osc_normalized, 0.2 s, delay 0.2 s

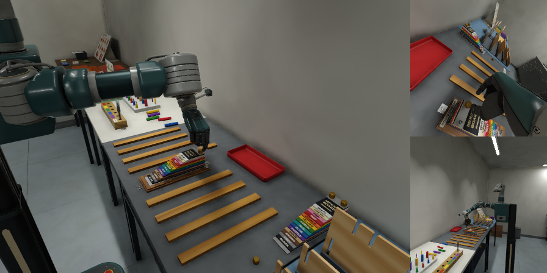R 541 -109 119, 0 -1 -100, -2 -100 1, 14, tips 15 27 125, 15 67 126, 7 43 75, -10 40 66, -21 39 60. Base. Camera 118 -808 598, 47 74 -47, 85 -53 0

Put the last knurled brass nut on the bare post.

[-0.065, -0.283, -0.001, 0.000, 0.000, 0.000, 0.71, 0.000, 0.000, 0.000, 0.000, 0.000, 0.000, 0.000, 0.000, 0.000, 0.000, 0.000, 0.000, 0.000, 0.000, 0.000, 0.000, 0.000, 0.000]
